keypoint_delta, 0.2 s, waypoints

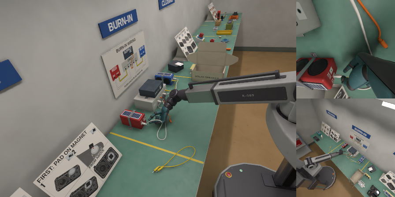R -94 729 775, -94 2 -34, 10 98 -20, 0, tips 13 40 121, 16 65 123, 7 33 72, -8 29 65, -17 31 57. Base. Camera 785, -9 58 81, 99 15 0

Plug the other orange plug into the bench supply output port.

R523486503499495501500504499t501492501i499500500m500502511r499501509l500501510 B500500500
